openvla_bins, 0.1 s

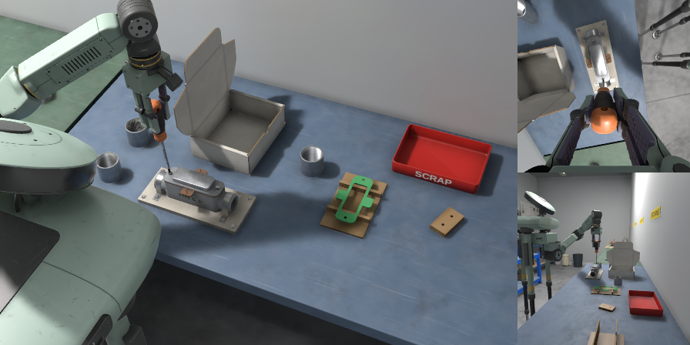R -211 -116 1518, 5 69 72, -62 59 -52, 31. Base. Camera 1249, -5 -69 -72

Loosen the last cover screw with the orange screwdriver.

129 127 128 130 158 160 0 128 128 128
